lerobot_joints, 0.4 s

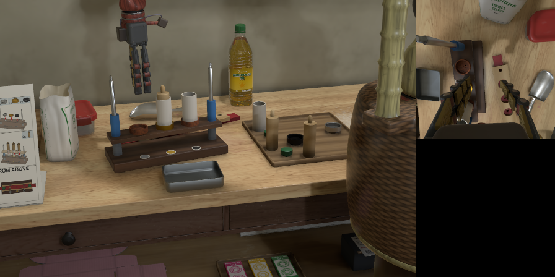R joints -31 59 13 44 0 64 -51, 725 421 202, -1 -1 -100, 99 -13 -1, 68. Torso joints 329. Camera -885 1020 742, 82 -42 -39, -46 -89 -3
{"j1.pos": -31.2, "j2.pos": 59.1, "j3.pos": 13.2, "j4.pos": 44.1, "j5.pos": -0.1, "j6.pos": 63.9, "j7.pos": -51.5, "grip.pos": 51, "t1.pos": 328.7}

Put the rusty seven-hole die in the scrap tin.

{"j1.pos": -35.6, "j2.pos": 55.0, "j3.pos": 18.7, "j4.pos": 50.9, "j5.pos": 0.3, "j6.pos": 55.4, "j7.pos": -47.3, "grip.pos": 51, "t1.pos": 328.7}
